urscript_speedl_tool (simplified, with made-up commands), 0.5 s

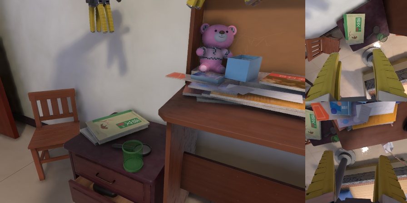R 155 -41 470, 0 100 0, 70 0 -72, 110. L -219 27 841, 2 100 2, 67 0 -74, 88. Camera 538, 0 39 92, 100 -1 0

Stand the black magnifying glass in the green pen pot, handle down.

right: speedl(in_tool([0.000, 0.000, 0.000, 0.00, 0.00, 0.00]), a=5)
right: rq_move(0)
left: speedl(in_tool([-0.024, 0.087, 0.220, -0.04, 0.25, 0.36]), a=5)
left: rq_move(138)
